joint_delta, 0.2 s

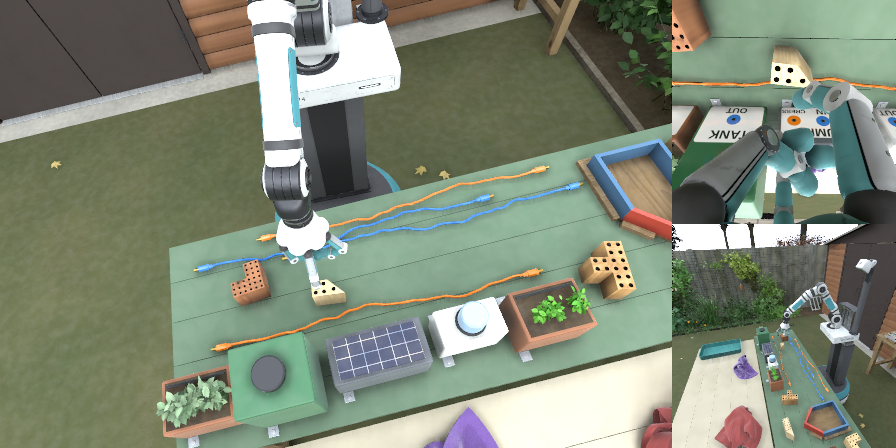R joints 10 24 108 3 38 -52, 605 -85 193, 17 0 -98, 75 65 13, 61, tips 0 30 96, 25 -8 147, 16 22 108, -35 47 146, 15 4 114. Torso joints 757. Base. Camera 986 -9 1028, -48 -1 -88, 16 98 -10

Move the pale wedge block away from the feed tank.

R500495498500507500499t500498504i501500500m500501500r500500500l504501493 T474
